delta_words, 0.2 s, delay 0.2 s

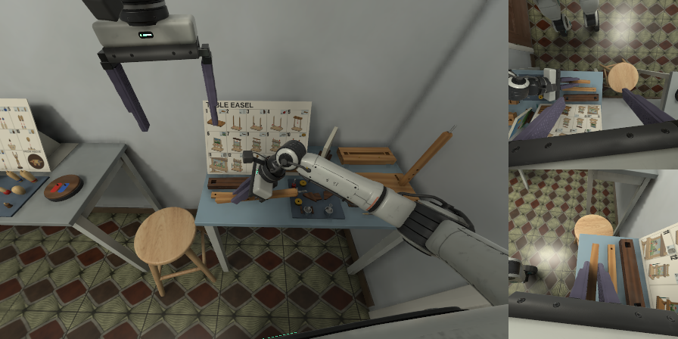R -58 535 360, -57 82 8, 11 -2 99, 18. L -151 224 335, 0 100 0, -99 0 -15, 128. Base. Head -8 48. Camera 1359, 0 74 67, 100 0 0

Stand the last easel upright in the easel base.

R right 96 up 39 away 25 tipnear 1 ccw 1 tipright 14 close 17 L right 0 E501499
